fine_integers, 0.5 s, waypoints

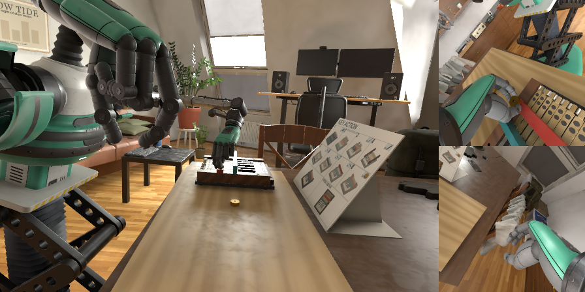R 421 -384 303, 1 0 -100, 100 -1 1, 22, tips 15 28 124, 24 65 125, 6 65 125, -10 40 66, -22 39 59. L 432 314 89, 0 -1 -100, 30 96 -1, 17, tips 20 -31 124, 24 -64 126, 6 -62 125, -10 -40 61, -21 -39 56. Base. Camera 545 -659 352, -12 97 -20, 99 14 5
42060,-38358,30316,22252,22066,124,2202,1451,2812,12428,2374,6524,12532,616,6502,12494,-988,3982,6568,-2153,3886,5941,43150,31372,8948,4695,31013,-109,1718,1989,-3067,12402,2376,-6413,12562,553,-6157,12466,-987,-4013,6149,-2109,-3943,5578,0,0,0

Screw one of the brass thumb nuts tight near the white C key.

41973,-38341,30344,22250,22065,129,2205,1421,2787,12429,2371,6492,12531,619,6505,12491,-993,3978,6561,-2131,3880,5943,42998,31470,9007,8945,30103,-24,198,1533,-5774,11301,2126,-4796,11996,558,-4985,11920,-983,-4107,5725,-2107,-3991,5344,-8,-1,3
